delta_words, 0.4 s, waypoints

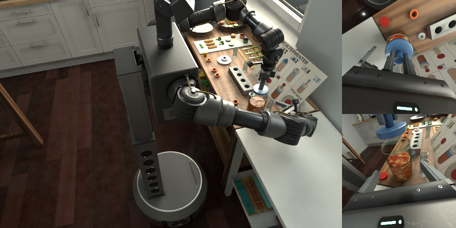R 477 973 895, -52 31 79, 83 0 55, 110. L 429 878 966, 0 100 1, 42 0 91, 23. Base. Camera 1099, -4 74 67, 100 5 0

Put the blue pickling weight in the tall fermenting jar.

R away 1 tipleft 1 L right 2 down 14 near 1 ccw 3 close 11 B500500500
